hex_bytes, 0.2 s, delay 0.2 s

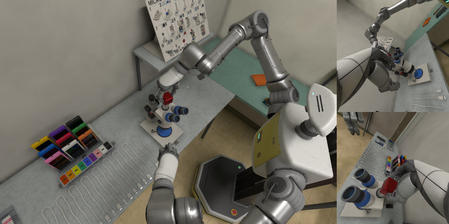R 34 631 504, -4 100 3, -87 -2 -49, 40, tips 14 21 134, 26 77 136, 7 78 136, -11 46 61. L 29 655 216, -21 84 51, -36 41 -84, 48, tips 13 -19 134, 25 -83 135, 7 -83 135, -11 -44 71. Base. Camera 995, 6 83 55, 100 -7 0

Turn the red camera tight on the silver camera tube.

8048058027EF7E6CEBC028008008008008008008008008008008008008008008008008008008AE800800800800800800800800800800800800800800800
